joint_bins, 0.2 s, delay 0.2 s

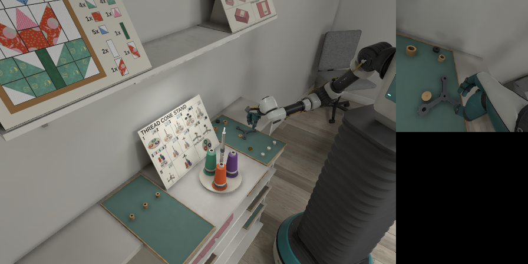R joints -9 33 95 -4 -92 101, 304 -522 62, 0 0 -100, -12 -99 0, 26, tips 15 26 125, 23 67 125, 6 67 126, -10 40 66, -22 39 60. Torso joints 458. Base. Camera 1047 504 941, -29 -74 -61, -93 36 1

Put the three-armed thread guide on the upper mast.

131 122 116 122 139 126 71 128 128 128 128 128 128 128 128 128 128 128 128 128 128 128 128 128 128 128
